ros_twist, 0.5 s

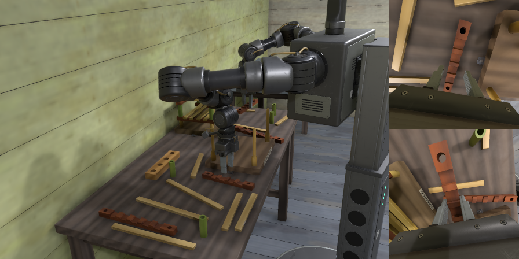R 570 -300 135, 0 0 -100, -100 -9 0, 28. L 339 247 71, 0 0 -100, 12 -99 0, 48. Base. Camera -342 1257 715, 59 -72 -37, -78 -62 -6

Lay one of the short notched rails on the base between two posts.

right_twist: {linear: {x: 0.000, y: 0.000, z: 0.000}, angular: {x: 0.00, y: 0.00, z: 0.00}}
right_gripper: {position: 0.000}
left_twist: {linear: {x: -0.001, y: -0.001, z: -0.006}, angular: {x: 0.00, y: 0.00, z: -0.01}}
left_gripper: {position: 0.048}
cmd_vel: {linear: {x: 0.000, y: 0.000}, angular: {z: 0.000}}
